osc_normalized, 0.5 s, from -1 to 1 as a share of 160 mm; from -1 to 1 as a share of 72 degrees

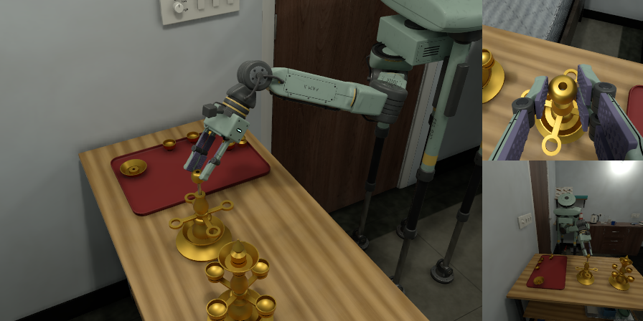R 928 321 233, 64 29 -71, 41 -91 0, 31. Base. Camera 1104 1181 915, -24 -76 -60, -95 32 -2

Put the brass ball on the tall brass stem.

[0.002, 0.003, -0.054, 0.000, 0.000, 0.000, 0.69, 0.000, 0.000, 0.000]
